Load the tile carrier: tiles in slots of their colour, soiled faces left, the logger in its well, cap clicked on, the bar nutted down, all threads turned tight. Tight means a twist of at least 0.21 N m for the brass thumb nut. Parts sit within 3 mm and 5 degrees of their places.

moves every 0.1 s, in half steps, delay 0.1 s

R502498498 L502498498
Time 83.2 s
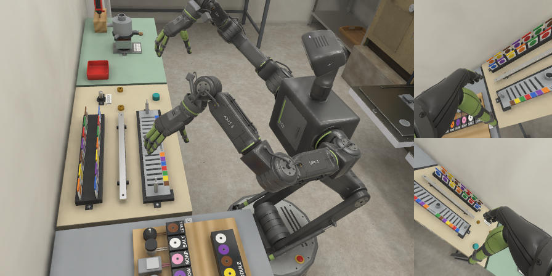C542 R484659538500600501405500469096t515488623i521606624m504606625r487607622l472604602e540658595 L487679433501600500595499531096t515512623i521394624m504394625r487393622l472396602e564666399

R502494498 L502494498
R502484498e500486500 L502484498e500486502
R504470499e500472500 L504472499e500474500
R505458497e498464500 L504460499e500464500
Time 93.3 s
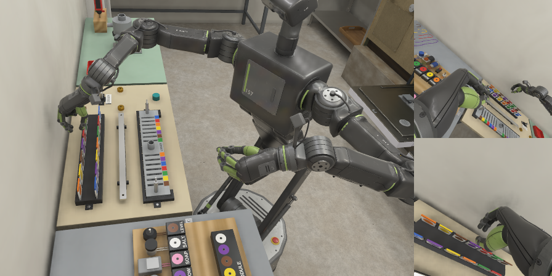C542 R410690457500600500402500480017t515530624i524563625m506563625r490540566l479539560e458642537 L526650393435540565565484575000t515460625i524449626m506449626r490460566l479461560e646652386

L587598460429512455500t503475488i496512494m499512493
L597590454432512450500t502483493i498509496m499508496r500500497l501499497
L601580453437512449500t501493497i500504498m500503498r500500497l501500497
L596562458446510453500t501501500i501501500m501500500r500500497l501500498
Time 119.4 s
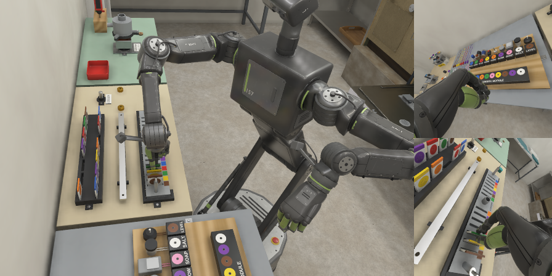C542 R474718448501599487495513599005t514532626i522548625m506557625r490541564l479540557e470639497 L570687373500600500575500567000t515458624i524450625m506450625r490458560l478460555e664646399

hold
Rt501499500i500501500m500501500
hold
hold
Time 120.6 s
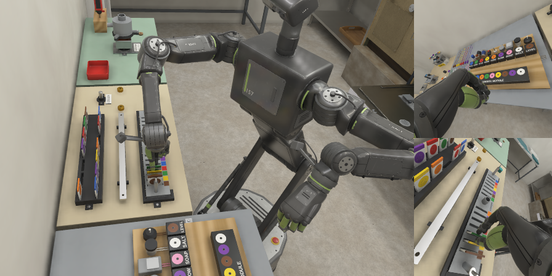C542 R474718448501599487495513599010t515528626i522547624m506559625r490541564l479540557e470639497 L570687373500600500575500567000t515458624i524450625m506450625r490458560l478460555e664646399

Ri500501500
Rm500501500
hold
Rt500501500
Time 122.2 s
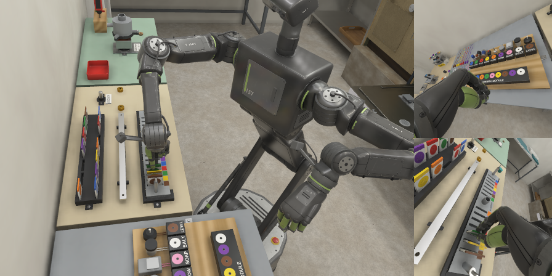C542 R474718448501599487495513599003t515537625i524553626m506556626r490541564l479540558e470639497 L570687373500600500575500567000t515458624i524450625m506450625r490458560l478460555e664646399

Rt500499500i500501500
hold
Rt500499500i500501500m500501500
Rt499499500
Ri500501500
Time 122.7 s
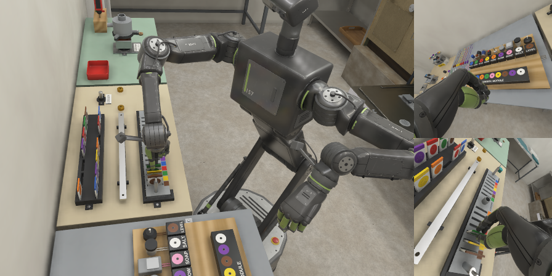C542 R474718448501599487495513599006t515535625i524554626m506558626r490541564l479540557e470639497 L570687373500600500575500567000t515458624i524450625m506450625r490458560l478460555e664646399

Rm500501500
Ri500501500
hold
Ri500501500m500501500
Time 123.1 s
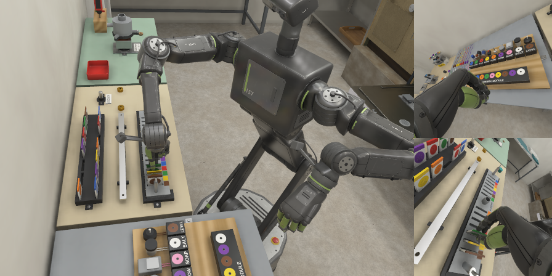C542 R474718448501599487495513599007t514535625i524556626m506559626r490541564l479540557e470639497 L570687373500600500575500567000t515458624i524450625m506450625r490458560l478460555e664646399

Rt501502500i500501500m500499500r500499502l500499502
R500472502500494500500t501496499i500507499m500504499r500500502l500500502
R500434502500484500500l500500502
R484428511500468502500m500504500
R460454525501448504500
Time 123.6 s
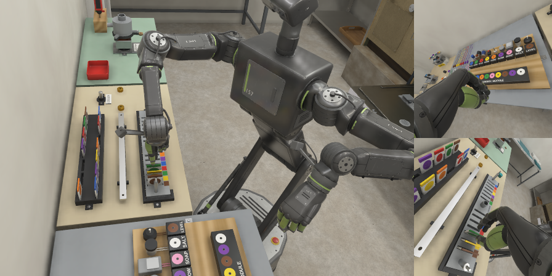C542 R474710448502599487486513598015t515532624i524561625m506562625r490541566l479539560e470635498 L570687373500600500575500567000t515458624i524450625m506450625r490458560l478460555e664646399

R431480541503436505500e485470546
R404494554503434505500
R390498560503434505500
R388500560503434507500
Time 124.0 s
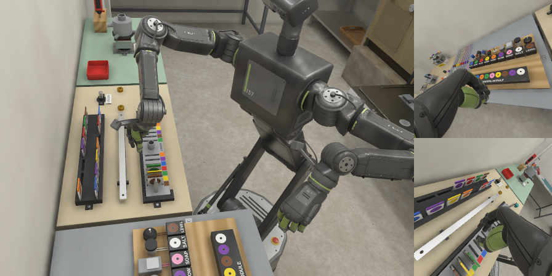C542 R456706457504599491442510581017t515531624i524563625m506563625r490541566l479539560e466628510 L570687373500600500575500567000t515458624i524450625m506450625r490458560l478460555e664646399

R390500560503432507500
R392500560503432507500e480510602
R390500560503434507500e483528609
R388500561503434507500e489538606
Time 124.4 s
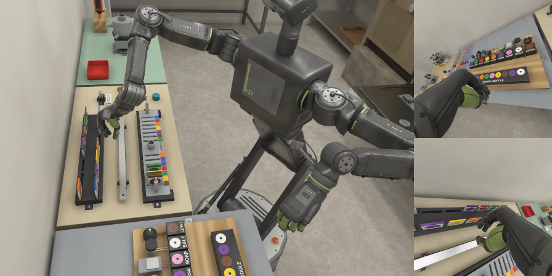C542 R432706470504600496409505542017t515531624i524563625m506563625r490541566l479539560e460628531 L570686373499600500575500567000t515458624i524450625m506450625r490458560l478460555e664646399

R390504562503434507500e499534600
R394512561501434506500
R420534545501444506500e503540558
R457564524501460504500e499548526
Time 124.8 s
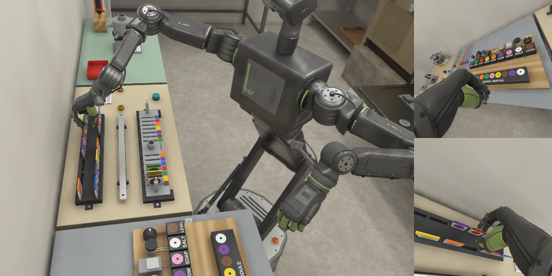C542 R408708483502600500400502494017t515531624i524563625m506563625r490541566l479539560e460636552 L570686373500600500575500567000t515458624i524450625m506450625r490458560l478460555e664646399

R484562509500478502500
R498532502500492502500
R502508500
hold
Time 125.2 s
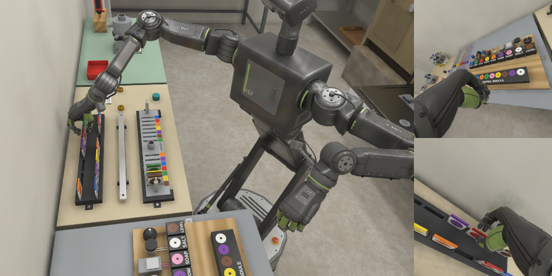C542 R404719484500600501402500479017t515531624i524563625m506563625r490541566l479539560e459643555 L569686373500600500575500567000t515458624i524450625m506450625r490458560l478460555e664646399

hold
hold
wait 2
R502498500
R502496498
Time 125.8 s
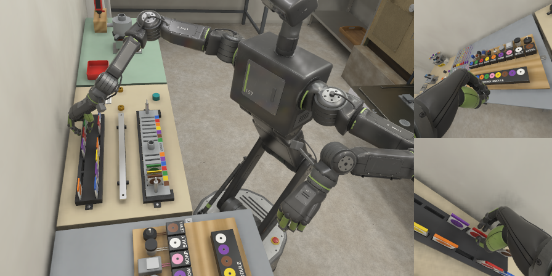C542 R404719484500600501402500479017t515531624i524563625m506563625r490541566l479539560e459643555 L570686373500600500575500567000t515458624i524450625m506450625r490458560l478460555e664646399

hold
R502498498
R502498500
hold
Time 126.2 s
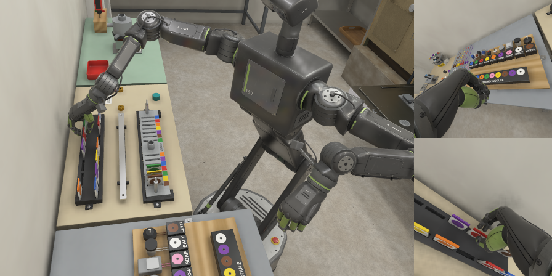C542 R405719484500600501402500479017t515531624i524563625m506563625r490541566l479539560e459643555 L570686373500600500575500567000t515458624i524450625m506450625r490458560l478460555e664646399

R502498502t500504500i500495500m500495500
hold
R501500504i500495500m500495500
Rt500503500i500495500m500495500
R502502502t499503500i500495500m500495500
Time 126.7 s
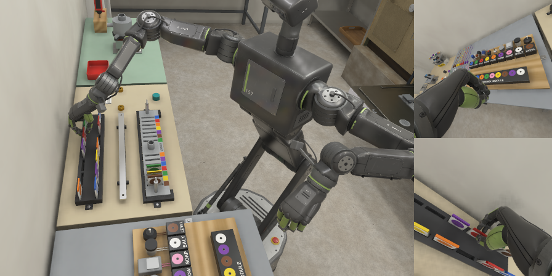C542 R405719484500600501402500479008t516535624i524558625m506558625r490541566l479539560e459643555 L570686373500600500575500567000t515458624i524450625m506450625r490458560l478460555e664646399

Ri500495500m500495500
R502500502500500502500t500503501i499495500m500495500
R502500502t500502499i499499499m500499499
R502502502t501507497i499498498m500498498r500500498l500500498
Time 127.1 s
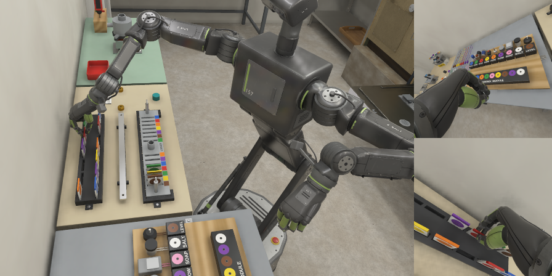C542 R405719484499600500402500479002t515536625i524553626m506553626r490541566l479539560e459643555 L570686373500600500575500567000t515458624i524450625m506450625r490458560l478460555e664646399

R502498502t501512495i499496497m500497497r500500497
R500482502500502500500l501500497
R500440502500512500500t501509497m499495498r500500497
R504404499500526500500r500500497l501500498
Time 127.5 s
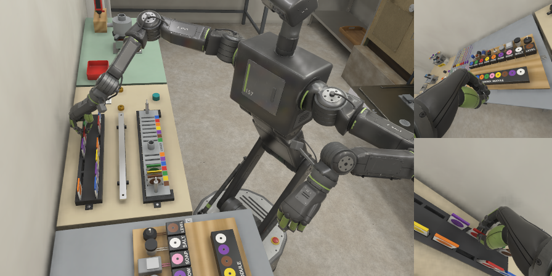C542 R405718484499600501402499480000t515538623i524553625m507553625r490541564l479539558e459643556 L570686373500600500575500567000t515458624i524450625m506450625r490458560l478460555e664646399

R516394493500544500500l500500498
R536410483500558500500r500500497l500500498
R568444465502566502500
R598476450502568500500r500500497l500501498e496470407
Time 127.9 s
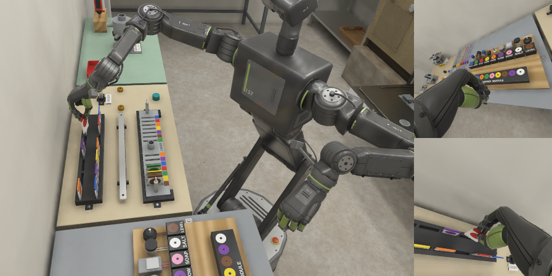C542 R408698483499600500401499511000t515538623i524553625m506553625r491540560l479540555e460635552 L570686373500600500575500567000t515458624i524450625m506450625r490458560l478460555e664646399

R615494443502566500500e501478394
R621502442504568501500
R624506441504568501500r499501498l500501498e516496379
R624504441502566500500e531478376
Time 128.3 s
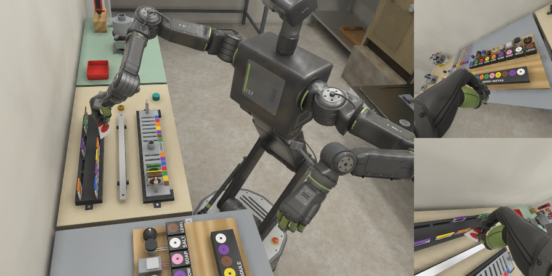C542 R431696472498600502419497558000t515538623i524553625m506553625r491540558l479540553e460631531 L570687373500600500575500567000t515458624i524450625m506450625r490458560l478460555e664646399

R623506443502566500500e547466377
R619508444500566500500r500502499l500501499e548484389
R616522449500562500500e539518408
R603544461500552500500e529538426
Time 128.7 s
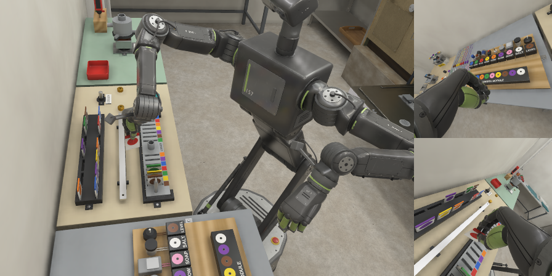C542 R458697459498600504456496590000t515538623i524553625m506553625r490542556l478542551e468626506 L570687373500600500575500567000t515458624i524450625m506450625r490458560l478460555e664646399

R569568483500530498500
R533576498
R511550504
R504518503
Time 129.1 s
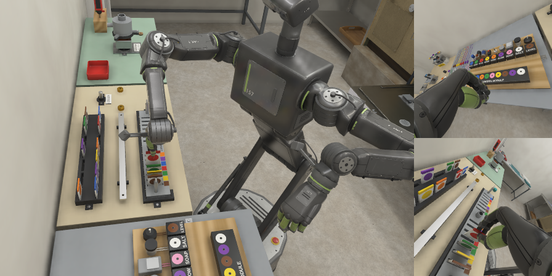C542 R473710454499600505479495598000t515538623i524553625m506553625r490543556l478542551e472635495 L570687373500600500575500567000t515458624i524450625m506450625r490458560l478460555e664646399

R502502502
hold
hold
hold
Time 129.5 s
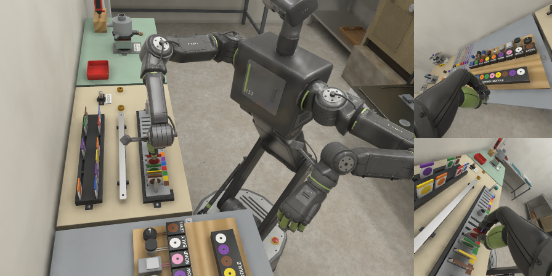C542 R474713454499600504479496598000t515538623i524553625m506553625r490543556l478542551e472636494 L570686373499600500575500567000t515458624i524450625m506450625r490458560l478460555e664646399

hold
hold
R499498504
R499498506
hold
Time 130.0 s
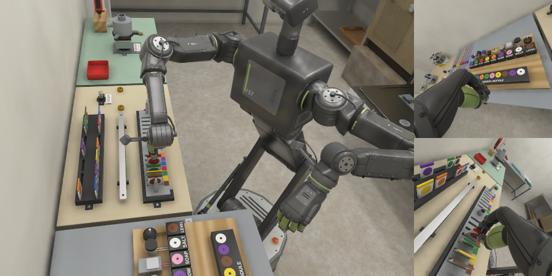C542 R474713454499600504479496598000t515538623i524553625m506553625r490543556l478542551e472636494 L570687373500600500575500567000t515458624i524450625m506450625r490458560l478460555e664646399

hold
R500498502502500500500
R496502501507500497500t501506498i499497499m500496498
R492506500509502494500t500504499m500497498l500499501
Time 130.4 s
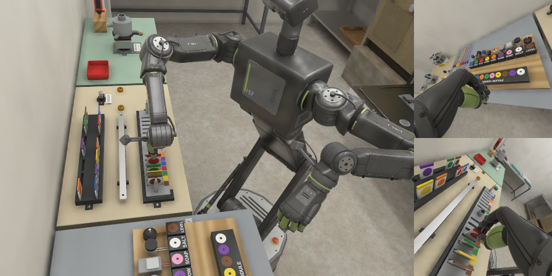C542 R473713454499600506479494598000t515538623i524553625m506553625r490543556l478542551e472636494 L570687373500600500575500567000t515458624i524450625m506450625r490458560l478460555e664646399

R496514501507502495500t500502500i499498500m500498499r500500502
R500520502t500502500i500499500r500499503l501499502
R501522504t500502500m500499500r500499503l501499503
R499520504498500502500t500501500r500499503l501499503
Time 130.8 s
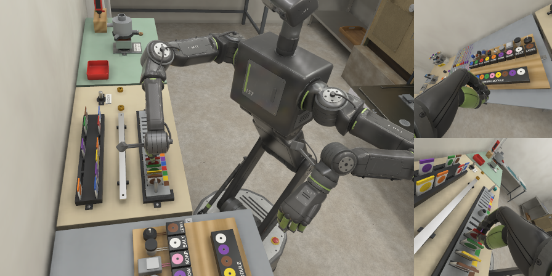C542 R473716454502599510480491597001t515537624i524553625m506553625r490542558l478541552e473640492 L570687373500600500575500567000t515458624i524450625m506450625r490458560l478460555e664646399

R499510506484500499500r500499503l501499503
R498502508473500495500m500499499r500499503
R499496506478500496500i499500500l500500502
R501496504
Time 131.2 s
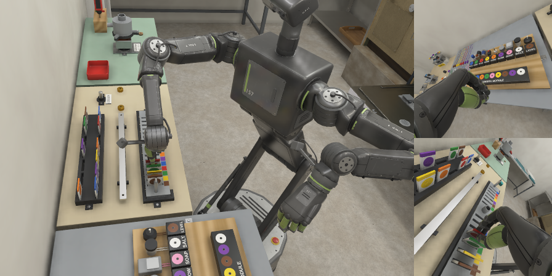C542 R472719454504600497480503598002t515536624i524553625m506553625r490541562l479540556e470640497 L570687373499600500575500567000t515458624i524450625m506450625r490458560l478460555e664646399

Rr500500501l500500501
Ri500499500r500500501
hold
Rt501501500r500500501l500500501
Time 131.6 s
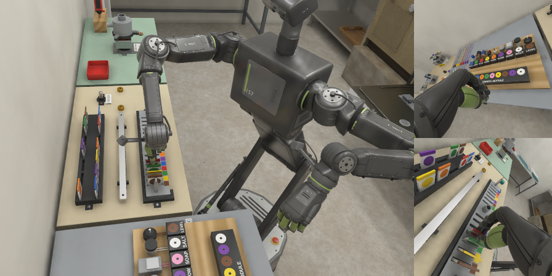C542 R473719454504600496480505598002t515536624i523554626m506554625r490541563l479540557e469639499 L570687373499600500575500567000t515458624i524450625m506450625r490458560l478460555e664646399

Rt500499500i500501500m500501500
hold
hold
Ri500501500m500501500
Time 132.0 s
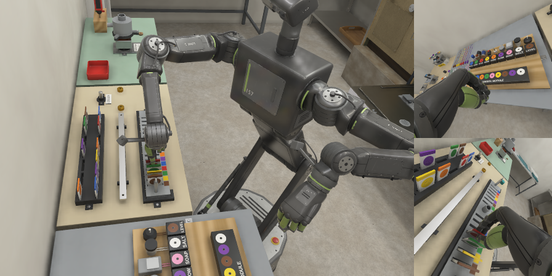C542 R473719454504600496480505598004t515535625i524554626m506554625r490541564l478540558e469639499 L570686373500600500575500567000t515458624i524450625m506450625r490458560l478460555e664646399

hold
hold
Ri500501500m500501500
hold
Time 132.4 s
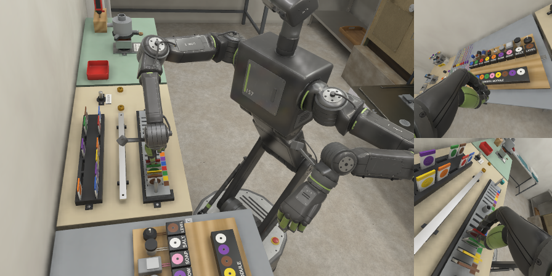C542 R473719454504600496480505598005t515535624i524555626m506555625r490541564l478540558e469639499 L570687373500600500575500567000t515458624i524450625m506450625r490458560l478460555e664646399

hold
Ri500501500m500501500
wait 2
R500458502500494500500t500495500i500507500m500507500r500500502l500500501
R496424501500482500500
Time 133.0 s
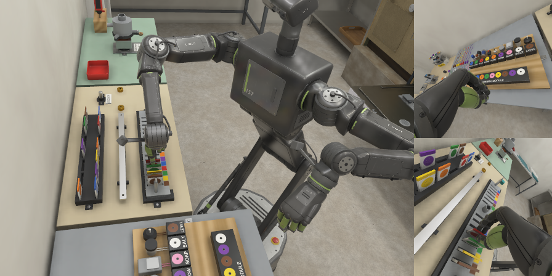C542 R473718454505600496479505598007t515535624i524557626m506557625r490541564l478540558e469639499 L570687373500600500575500567000t515458624i524450625m506450625r490458560l478460555e664646399

R485434493500464502500i500505500m500505500
R471462482500446502500r500499501l501500501
R451482468500440502500e510482492
R437496459499438504500e509492487
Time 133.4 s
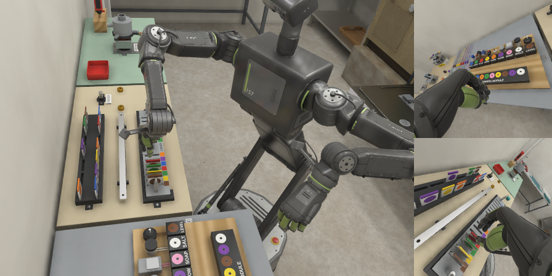C542 R468706451505600498450505586017t515531624i524563626m506563625r490540566l479540559e469631500 L570686373499600500575500567000t515458624i524450625m506450625r490458560l478460555e664646399

R434500454499438504500l500499500e506498491
R432500454499438504500
R431500456497438504500
R431500456497438504500
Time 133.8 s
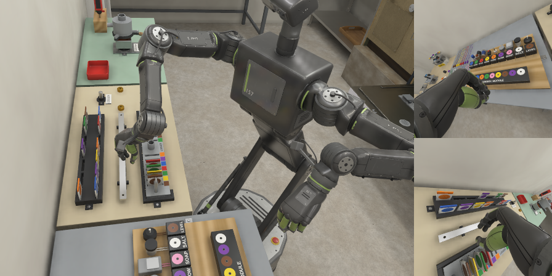C542 R453706440503600500416503554017t515531624i524563626m506563625r490540566l479539559e471630499 L570687373500600500575500567000t515458624i524450625m506450625r490458560l478460555e664646399

R431500456497438504500
R431502456497438504500
R433512456497438504500
R438524461499442504500
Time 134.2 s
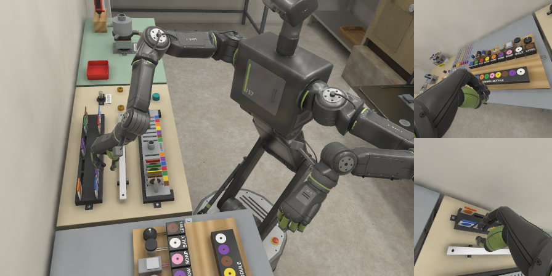C542 R438706429502600501400502510018t515531624i524563626m506563625r490540566l479539559e469632500 L570686373499600500575500567000t515458624i524450625m506450625r490458560l478460555e664646399

R460548476497454504500
R484564491498470502500
R496548501498486502500
R500520502
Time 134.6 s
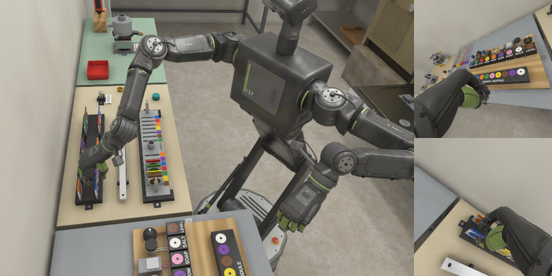C542 R431717424500600501402500480018t515531624i524563626m506563625r490540566l479539559e467640501 L570687373500600500575500567000t515458624i524450625m506450625r490458560l478460555e664646399

hold
R502500502
hold
hold
R499500504t500505500i500494500m500495500
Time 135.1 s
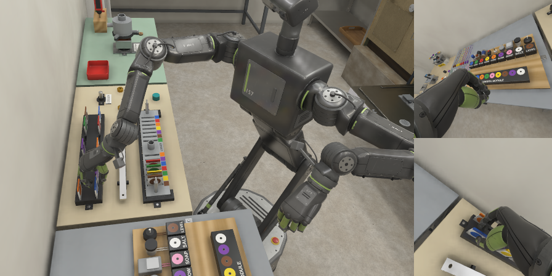C542 R431719424499600500402500479018t515531624i524563626m506563625r490540566l479539559e467642501 L570687373499600500575500567000t515458624i524450625m506450625r490458560l478460555e664646399

R499502504
R499502504t500505500i500494500m500495500
R501502504t500505500i500494500m500495500
Rt500505500i500494500m500495500
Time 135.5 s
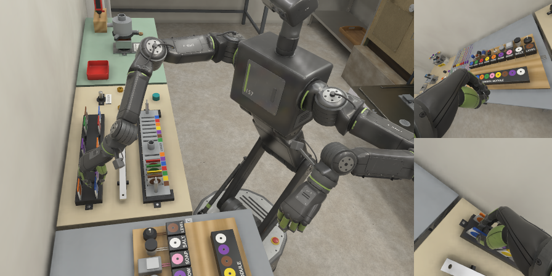C542 R430719424500600500402500479006t515536624i524557626m506558625r490540566l479539559e467642501 L570687373500600500575500567000t515458624i524450625m506450625r490458560l478460555e664646399

R500500502t500505500i500494499m500495500
R500500502t500501500i500497499m500499500
R502502502t501506498i499496499m500499499r500500499
R502498502t501511496i498495498m500497498r500500497l501501498
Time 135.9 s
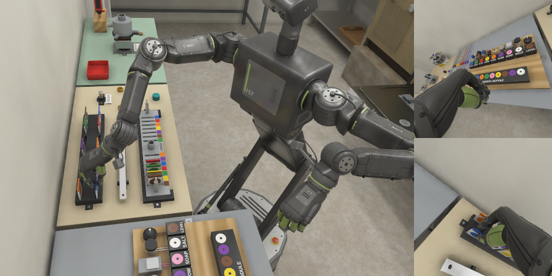C542 R430720425499600500402500479001t515537625i524553626m506554626r490540566l479539559e467642501 L570687373499600500575500567000t515458624i524450625m506450625r490458560l478460555e664646399

R502486502500502500500t501513495i498493497m499496497
R507452504500512500500r500500497l501500497
R517422507500524500500t501512496i498492497m499494498r500500497l500500498
R532418514500542500500t502512496m500494498r500500497l500500498
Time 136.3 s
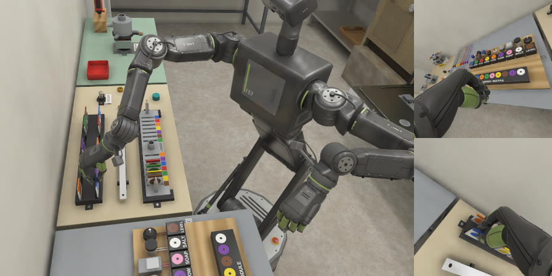C542 R431713425500600500401500486000t514539624i524553626m506554625r490540563l479539557e467640501 L570687373500600500575500567000t515458624i524450625m506450625r490458560l478460555e664646399

R546434525502558500500r500500497l500500498
R552456537502564502500e514486480
R555474550502566502500r500500497l500501498
R556488558502566500500
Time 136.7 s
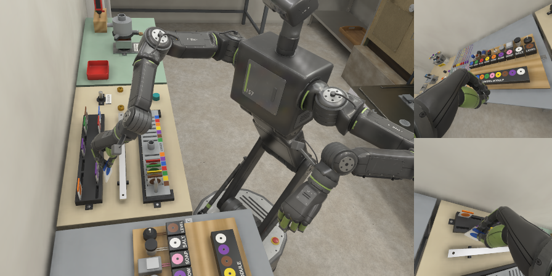C542 R442701431498600501404498528000t515539624i524552626m506554625r491540560l479539554e470632498 L570687373499600500575500567000t515458624i524450625m506450625r490458560l478460555e664646399

R557492562502566500500r500501498l500501498
R559492563502566500500e507488495
R559492563502566500500
R559492563502566500500r499501499l500501499e502490502
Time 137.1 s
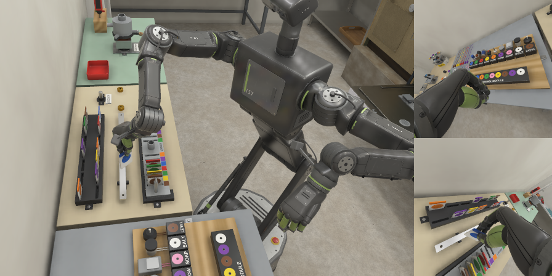C542 R454699444498600502429497571000t515539624i524552626m506554625r491540557l479541552e471630498 L570687373500600500575500567000t515458624i524450625m506450625r490458560l478460555e664646399

R561498563502566500500e503482505
R563512561502562498500e501486506
R562532557502556498500r500502499e495502507
R546558538502536500500e492528498
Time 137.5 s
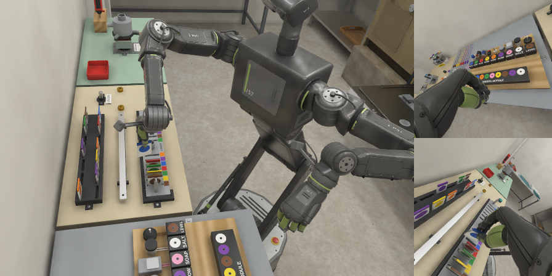C542 R467700457498600504469496595000t515539624i524552626m506554625r490541556l478542551e471626500 L570686373499600500575500567000t515458624i524450625m506450625r490458560l478460555e664646399

R525572517e494542489
R511552506500502498500
R504520503
R501504504
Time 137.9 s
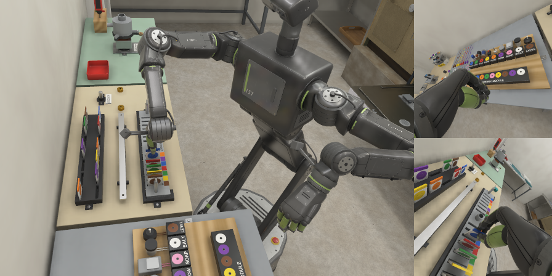C542 R472712460498600505479495598000t515539624i524552626m506554625r490543556l478542551e470633499 L570687373500600500575500567000t515458624i524450625m506450625r490458560l478460555e664646399

hold
hold
hold
R497504504500510498500t502511496i499494498
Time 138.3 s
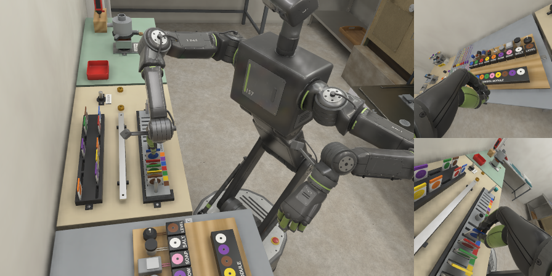C542 R472713460499600505479495598000t515539624i524552626m506554625r490543556l478542551e470633499 L570686373499600500575500567000t515458624i524450625m506450625r490458560l478460555e664646399

R497512504500518498500t502509498i499495499m499496498
R497520504t502507498r500500501
R499524504t502506499i499496499m500497499r500499502l501499501
R501522504t501505498m500498499r500499503l501499502
